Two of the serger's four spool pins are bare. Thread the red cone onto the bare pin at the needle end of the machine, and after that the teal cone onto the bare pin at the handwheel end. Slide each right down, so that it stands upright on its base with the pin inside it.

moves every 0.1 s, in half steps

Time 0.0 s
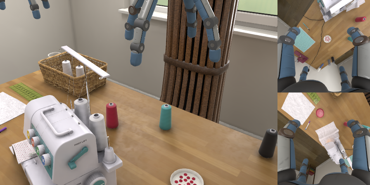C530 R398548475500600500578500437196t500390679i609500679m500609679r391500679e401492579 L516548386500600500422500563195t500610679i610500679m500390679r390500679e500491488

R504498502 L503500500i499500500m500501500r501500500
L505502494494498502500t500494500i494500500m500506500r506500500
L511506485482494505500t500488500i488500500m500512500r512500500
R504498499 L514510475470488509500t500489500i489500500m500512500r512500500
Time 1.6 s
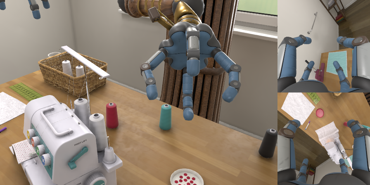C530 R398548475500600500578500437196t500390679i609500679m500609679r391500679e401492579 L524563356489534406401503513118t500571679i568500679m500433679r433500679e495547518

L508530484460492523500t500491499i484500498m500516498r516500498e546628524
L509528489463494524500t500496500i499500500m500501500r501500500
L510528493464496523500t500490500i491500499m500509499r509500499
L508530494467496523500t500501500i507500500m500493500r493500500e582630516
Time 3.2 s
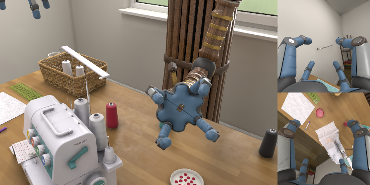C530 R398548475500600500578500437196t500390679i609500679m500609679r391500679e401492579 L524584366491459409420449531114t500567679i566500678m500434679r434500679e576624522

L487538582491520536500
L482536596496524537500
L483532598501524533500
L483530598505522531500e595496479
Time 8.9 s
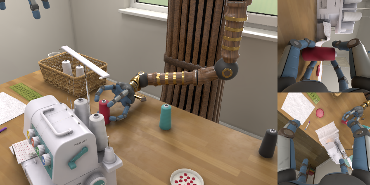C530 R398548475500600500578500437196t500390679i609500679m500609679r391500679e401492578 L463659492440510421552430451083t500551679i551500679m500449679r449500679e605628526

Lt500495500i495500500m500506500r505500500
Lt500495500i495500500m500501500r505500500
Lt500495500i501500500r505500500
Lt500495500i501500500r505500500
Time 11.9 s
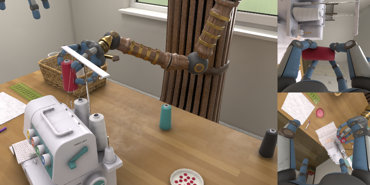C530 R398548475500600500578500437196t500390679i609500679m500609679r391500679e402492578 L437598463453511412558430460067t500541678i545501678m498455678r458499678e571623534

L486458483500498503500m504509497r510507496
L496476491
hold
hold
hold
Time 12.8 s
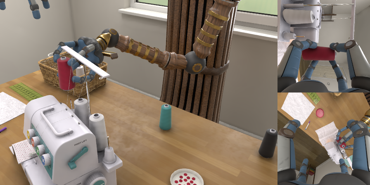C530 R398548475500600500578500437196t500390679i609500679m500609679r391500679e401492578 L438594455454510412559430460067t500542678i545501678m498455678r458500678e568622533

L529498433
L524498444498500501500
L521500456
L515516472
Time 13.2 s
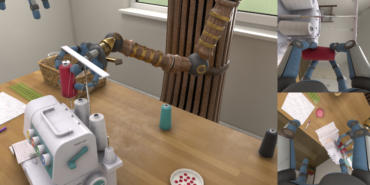C530 R398548475500600500578500437196t500390679i609500679m500609679r391500679e401492578 L442595443454510412560430461067t500542678i545501678m498455678r458500678e570623530

L512532482
L507542493
L504544499m505508498r510507497
L503542500
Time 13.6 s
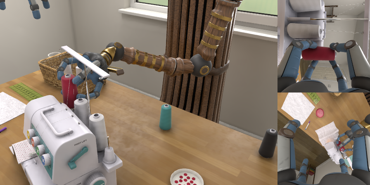C530 R398548475500600500578500437196t500390679i609500679m500609679r391500679e401492578 L443605441454509412560430461067t500542678i545501678m498455678r458500678e574624529

L503536500
L504534502
L504530502
L503528500
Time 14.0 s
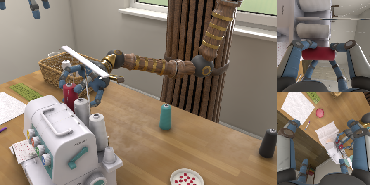C530 R398548475500600500578500437196t500390679i609500679m500609679r391500679e401492578 L443612441454509412560430461067t500542678i545501678m498455678r458500678e576625528

L504524499
L504520499
L503516500
hold
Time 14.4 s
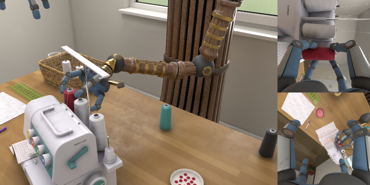C530 R398548475500600500578500437196t500390679i609500679m500609679r391500679e401492578 L443617441454509412560430461067t500542678i545501678m498455678r458500678e577625528

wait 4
L506498501
hold
Lt499493497m507509497
hold
hold
Lt500496499i495498498m503504499r505503498
Lt500500501i499500500m499500500r501500500
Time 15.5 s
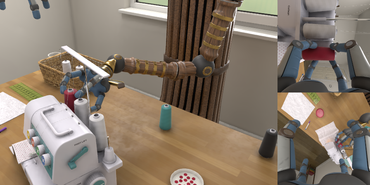C530 R398548475500600500578500437196t500390679i609500679m500609679r391500679e401492578 L443617441453509412560430461067t500541678i545501678m498454679r458500678e577625528

Lt500501500i501500500m500499500r499500500
Lt500502500i502500500m501498500r499501500
Lt500502500i503500500m501498500r498501500
Lt500503500i503500500m501497500r497501500
Lt500511500i509499500m502491500r490501500
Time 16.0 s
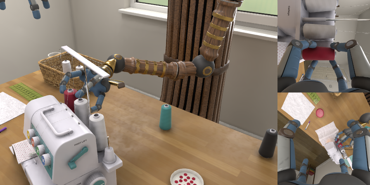C530 R398548475500600500578500437196t500390679i609500679m500609679r391500679e401492578 L444617441454509412560430461074t500544679i548501678m497451679r455499679e577625528

Lt500515500i514499500m502487500r485501500
Lt500518500i517499500m502483500r482500500
Lt500513500i513500500r486500500
Li507500500m501494500
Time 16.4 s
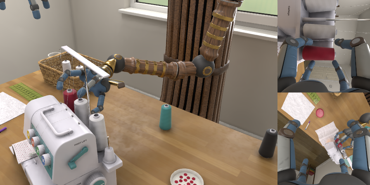C530 R398548475500600500578500437196t500390679i609500679m500609679r391500679e401492578 L444617441454509412560430461109t500564679i564500679m500435679r437500679e577625528

Lm500498500
hold
hold
L507498507
L515498521
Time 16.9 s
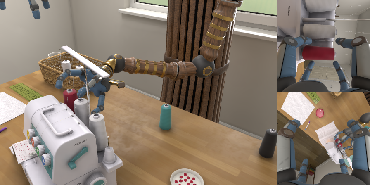C530 R398548475500600500578500437196t500390679i609500679m500609679r391500679e401492578 L444617442454510412560430461113t500566679i567500678m500434679r434500679e577625528

L523500536
L528498546
L535498549498506497500
L547498545492514489500
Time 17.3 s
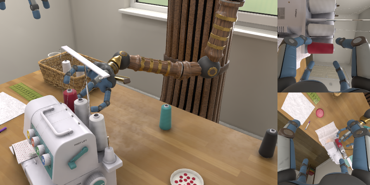C530 R398548475500600500578500437196t500390679i609500679m500609679r391500679e401492578 L448617450453510412559430460113t500566679i567500678m500434679r434500679e586626528

L558496527485522482500
L561490503481530477500
L571482482478532476500
L583472471476532480500e620490469
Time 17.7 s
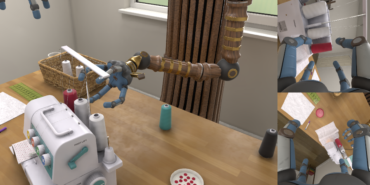C530 R398548475500600500578500437196t500390679i609500679m500609679r391500679e401492578 L462615454436509423536415461114t500566679i567500678m500433679r433500679e609627524

L592468467473532482500e627480462
L597466468470530485500e629470458
L600466469467526484500e628460456
L601470473462522485500e625448459
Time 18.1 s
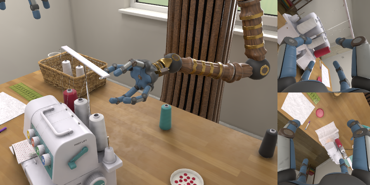C530 R398548475500600500578500437196t500390679i609500679m500609679r391500679e401492578 L483608448421504438515404475114t500566679i567500678m500433679r433500679e639621515

L600478476461518486500e617444472
L593486483459514487500e599448499
L582490489460512489500e574462529
L564496497466508490500e546480548
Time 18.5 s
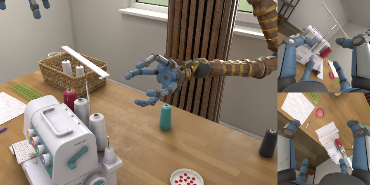C530 R398548475500600500578500437196t500390679i609500679m500609679r391500679e401492578 L503604444414496449503400504114t500567679i567500678m500433679r433500679e662609514

L552500500471506491500
L546502502474504491500
L538506502477504492500
L532506504478504493500e470518592
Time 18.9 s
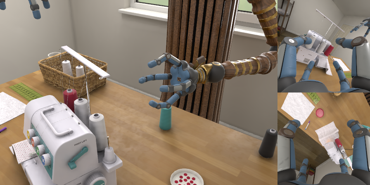C530 R398548475500600500578500437196t500390679i609500679m500609679r391500679e401492578 L513604445412492453495403525114t500566679i567500678m500433679r433500679e665608531

L531506505478502493500e470514580
L535506507474502491500e477506565
L544512511466504487500e479502568
L551518513461506486500e476500571
